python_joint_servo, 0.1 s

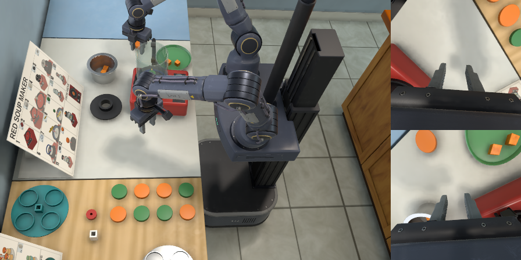R joints -2 31 0 90 -23 62 -47, 503 -233 975, 0 0 -100, -87 49 -1, 33. L joints -4 24 9 97 -25 66 -21, 461 179 1013, 0 0 -100, 71 71 0, 38. Torso joints 520. Base. Camera 443 945 2168, -11 -54 -83, -99 6 9
right.servo_j([-0.034, 0.533, -0.001, 1.575, -0.404, 1.075, -0.824])
right.gripper.move(0.033)
left.servo_j([-0.075, 0.424, 0.153, 1.688, -0.444, 1.150, -0.364])
left.gripper.move(0.038)
torso.move(0.520)
base.move(0.000, 0.000, 0.000)

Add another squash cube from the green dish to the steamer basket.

right.servo_j([-0.034, 0.409, -0.030, 1.786, -0.404, 0.987, -0.720])
